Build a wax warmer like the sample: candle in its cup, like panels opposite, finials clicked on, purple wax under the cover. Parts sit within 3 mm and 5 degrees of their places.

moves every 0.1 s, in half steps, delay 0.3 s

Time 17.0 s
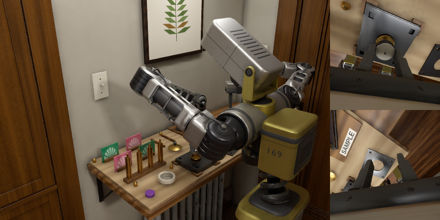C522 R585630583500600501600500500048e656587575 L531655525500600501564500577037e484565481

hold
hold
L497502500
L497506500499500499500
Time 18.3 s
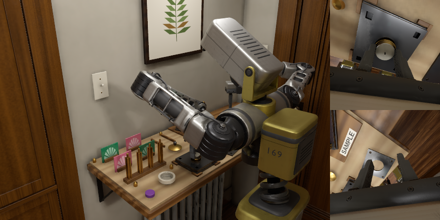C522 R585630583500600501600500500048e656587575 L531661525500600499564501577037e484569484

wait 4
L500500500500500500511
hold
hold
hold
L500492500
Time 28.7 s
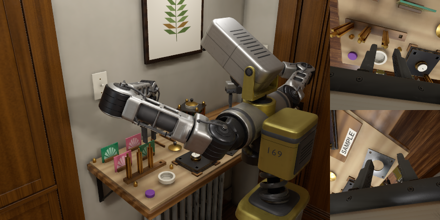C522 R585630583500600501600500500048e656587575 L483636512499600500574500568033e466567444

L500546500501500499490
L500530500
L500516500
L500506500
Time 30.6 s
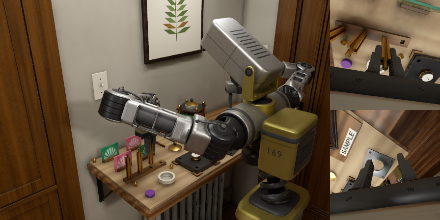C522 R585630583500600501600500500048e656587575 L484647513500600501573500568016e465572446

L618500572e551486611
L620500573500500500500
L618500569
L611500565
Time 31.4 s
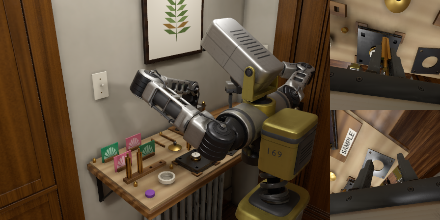C522 R585630583500600501600500500048e656587575 L527644539500600499574501568016e484568482

L503500503
hold
hold
hold
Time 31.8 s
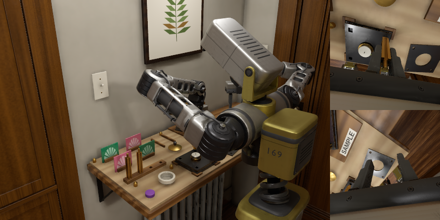C522 R585630583500600501600500501048e656587575 L532645542500600500573500568016e488569488

L499502499
L500506497e503494500
L500510497
L500512500
L500512500
L500510500
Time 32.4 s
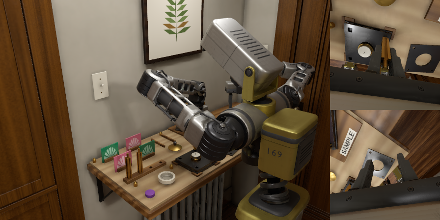C522 R585630583500600501600500500048e656587575 L532646542500600500573500568016e489569488

L500510500
L500512500
L500510500
hold
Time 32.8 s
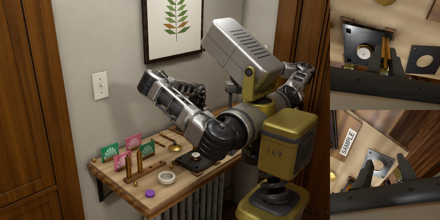C522 R585630583500600501600500500048e656587575 L532648542500600500573500568016e489570488

hold
L500502500500500500510
hold
hold
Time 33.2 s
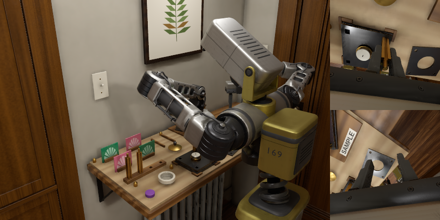C522 R585630583500600501600500500048e656587575 L532650542500600500573500568016e489571489

hold
L500492500
L500476500
L499454499
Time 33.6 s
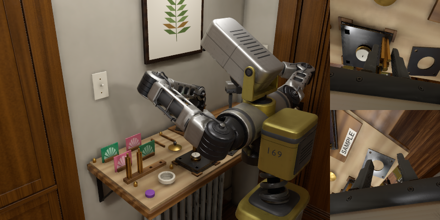C522 R585630583500600501600500500048e656587575 L532650542500600500573500568026e489571489

L494432497
L484428488500500500507
L458450472
L430478455e454484437
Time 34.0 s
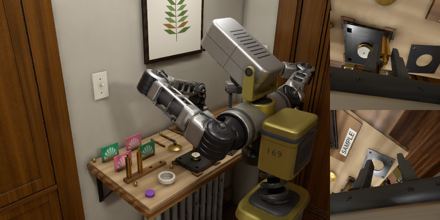C522 R585630583500600501600500500048e656587575 L532647542500600500573500568026e489568488

L406494440e441494419
L395498432e437502405
L390500428e441508398
L390500428e451512396
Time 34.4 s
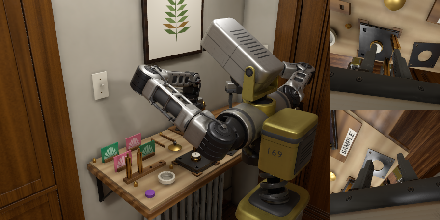C522 R585630583500600501600500500048e656587575 L523635536500600500573500568033e483563478

L390500428e459516396
L392500429e469520400
L395500432e478522405
L409502439e486522420
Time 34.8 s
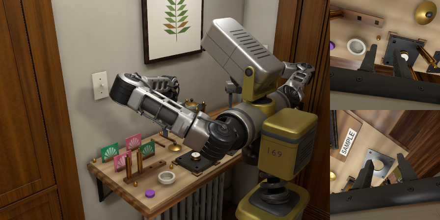C522 R585630583500600501600500500048e656587575 L500634521500600501573499568033e470565456

L434508457e493518445
L461510475
L482506490
hold
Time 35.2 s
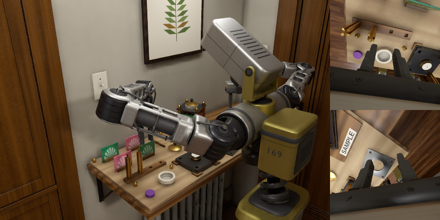C522 R585630583500600501600500500048e656587575 L478634506500600501573499568033e465569436

hold
L500516503
L500534503
L500548503
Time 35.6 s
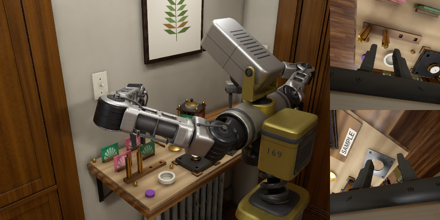C522 R585630583500600501600500500048e656587575 L473636503500600500573500568033e464571432

L500554503
L500552503
L500544500500500503490
L500530500
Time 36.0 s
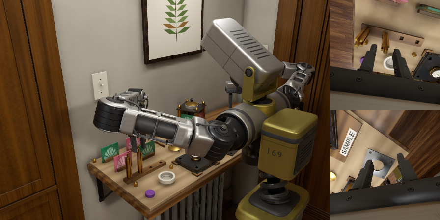C522 R585630583500600501600500500048e656587575 L473642503500600500573500568033e463574433

L500516500500500500500
L500506500
hold
L500500500500500500488
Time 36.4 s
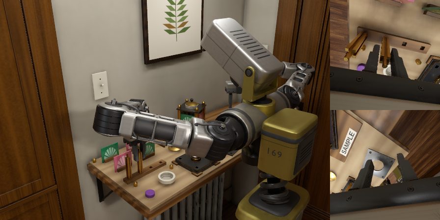C522 R585630583500600501600500500048e656587575 L473651504499600500573501568023e462577435

hold
hold
hold
L500500500500500500494
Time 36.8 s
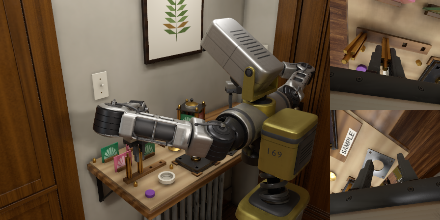C522 R585630583500600501600500500048e656587575 L473652504499600500573501568015e462578435

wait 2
L500484500e503486497
L503468500
L517460502
L538462502
L568476505
L595490508
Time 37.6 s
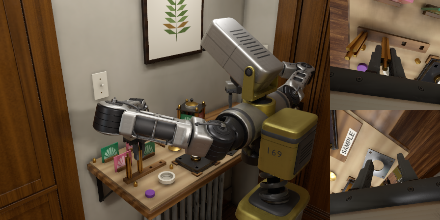C522 R585630583500600501600500500048e656587575 L473649504499600500573501568016e463576434

L612498510e511476550
L618500510e516474563
L622500508e521474573
L622500508e527476581
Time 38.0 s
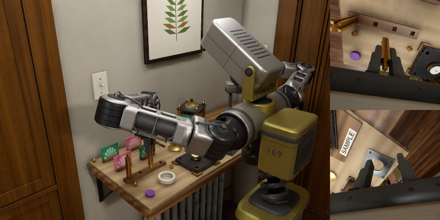C522 R585630583500600501600500500048e656587575 L486644505499600500573501568016e464572438

L617500508500500497500e533480583
L605500509e537482579
L575504506e531488561
L545508503
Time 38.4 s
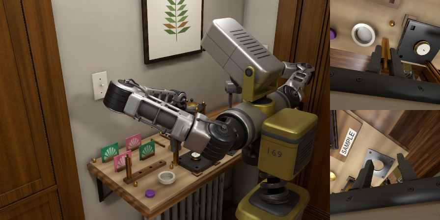C522 R585630583500600501600500500048e656587575 L509644506499600500573501568016e469566454

L523508502
L510504501
hold
hold
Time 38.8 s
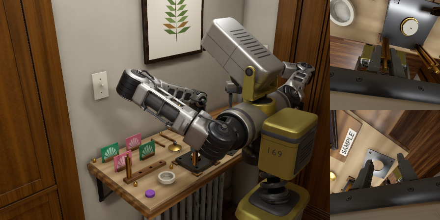C522 R585630583500600501600500500048e656587575 L529645508499600500573501568016e475563467

hold
L499502501
L499506501
L499510501503500500500
L500512500
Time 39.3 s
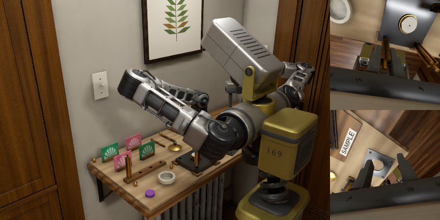C522 R585630583500600501600500500048e656587575 L530645508500600500573500568016e476564469

L500512500
L500510500
L500510500
L500512500
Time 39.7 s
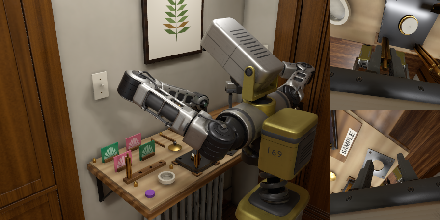C522 R585630583500600501600500500048e656587575 L530648508500600501573499568016e476565469

L500510500
hold
hold
L500502500500500500510
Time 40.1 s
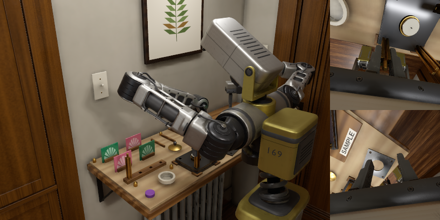C522 R585630583500600501600500500048e656587575 L530650508500600501573499568016e475566470

hold
hold
hold
L500490500
L500474500
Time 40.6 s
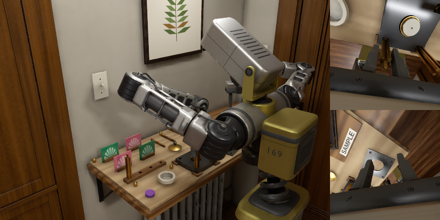C522 R585630583500600501600500500048e656587575 L530650508500600501573499568026e475566470

L499452501
L494430500
L480430495500500500507
L451454488e481488440
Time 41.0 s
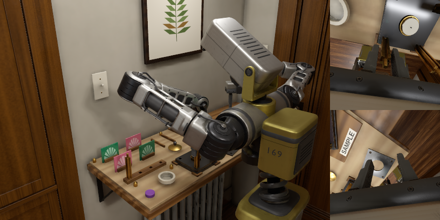C522 R585630583500600501600500500048e656587575 L530648508500600501573499568026e475565469

L418480483e471508425
L391492477e463524407
L378498474e464532397
L373500474499500501500e473534405
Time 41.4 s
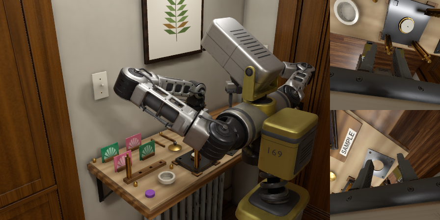C522 R585630583500600501600500500048e656587575 L525635507500600501573499568033e473561460

L373502474e483534414
L373502474e491532424
L373500474499500501500e494532438
L377500475e498524452
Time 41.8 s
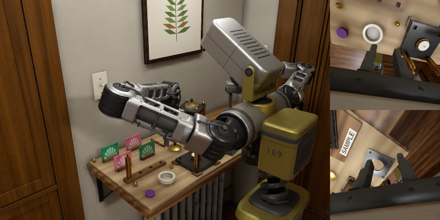C522 R585630583500600501600500500048e656587575 L500634502500600501573499568033e466567439

L396504478
L424508485
L456510492
L481506497
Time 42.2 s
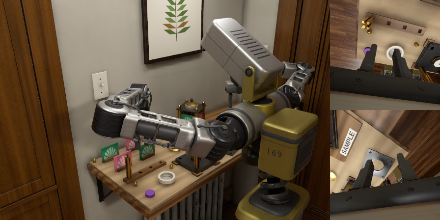C522 R585630583500600501600500500048e656587575 L474634496500600500573499568033e464573425

hold
hold
hold
hold
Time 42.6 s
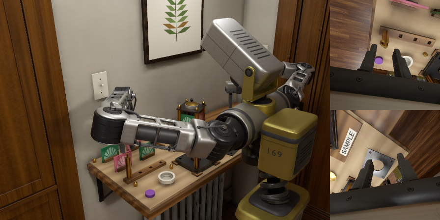C522 R585630583500600501600500500048e656587575 L463636494500600500573500568033e464576422

L500516503
L500534503
L500548503
L500554503
L499552501
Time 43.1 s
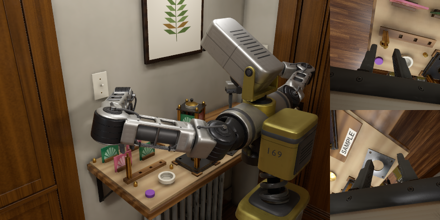C522 R585630583500600501600500500048e656587575 L463637494500600500573500568033e464576422

L500544500500502500490
L500530500e499502504
L500516500500500500500e500496503
L499506501
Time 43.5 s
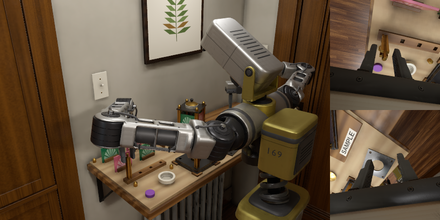C522 R585630583500600501600500500048e656587575 L463648494500600500574500568033e463580423

hold
hold
L500498500500500500488
hold
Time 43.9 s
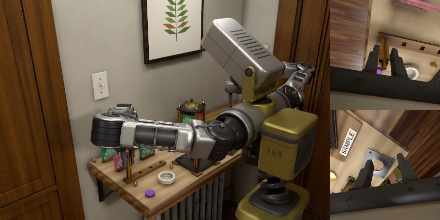C522 R585630583500600501600500500048e656587575 L463652495500600500574500567023e463581424

L500500500
hold
L500500500500500500494
hold
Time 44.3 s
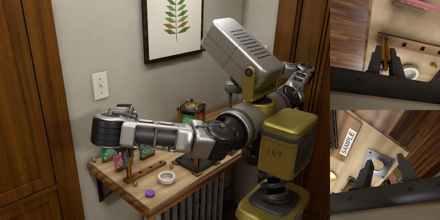C522 R585630583500600501600500500048e656587575 L462652495500600500574500567015e462581424

hold
L500482500
L503466500
L516460509
L535466521
L563480538500500500500
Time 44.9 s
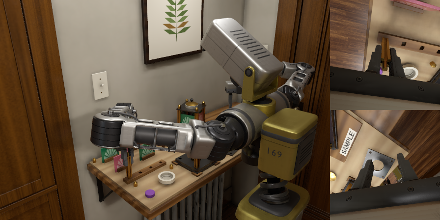C522 R585630583500600501600500500048e656587575 L462650495500600500574500567016e463580424

L588492552
L601500561e503478583
L604500564e510474593
L607500564
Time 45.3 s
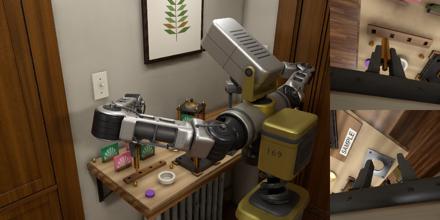C522 R585630583500600501600500500048e656587575 L472644500500600500574500568016e463577428

L607498564
L602498563
L594500558501498499500e536488589
L569504540
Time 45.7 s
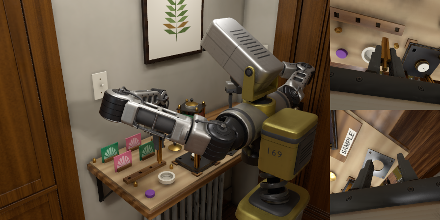C522 R585630583500600501600500500048e656587575 L495644514499600500574501567016e465572448

L539506525
L519506512
hold
L501500501
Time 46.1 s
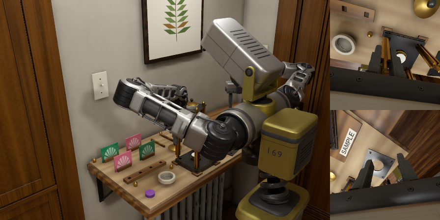C522 R585630583500600501600500500048e656587575 L512644525500600500573500568016e472570467

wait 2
L500502500
L499506501500502500500
L497510500
L499510499
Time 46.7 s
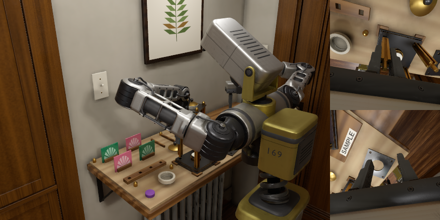C522 R585630583500600501600500500048e656587575 L514645526500600500573500568016e473571469

L500510500
L500512500
L500512500
L500512500
